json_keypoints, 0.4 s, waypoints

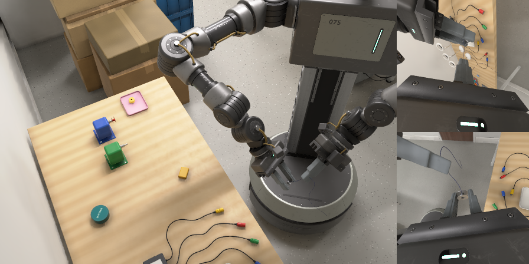R 569 -136 229, 32 66 -68, 90 -44 0, 24. L 572 -88 282, 59 -56 -59, 6 75 -65, 0. Camera 1253 -224 1383, -57 -15 -81, -20 98 -3
{"right": {"points": [530.1, -214.3, 311.4, 548.8, -125.9, 229.3, 588.5, -145.3, 229.4]}, "left": {"points": [501.7, -21.0, 352.9, 572.6, -80.6, 275.9, 571.3, -95.7, 289.0]}}

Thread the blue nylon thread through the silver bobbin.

{"right": {"points": [529.9, -214.5, 311.9, 552.2, -127.9, 229.8, 584.8, -143.8, 229.9]}, "left": {"points": [518.6, -16.3, 352.3, 575.6, -82.3, 269.2, 576.3, -96.7, 283.6]}}
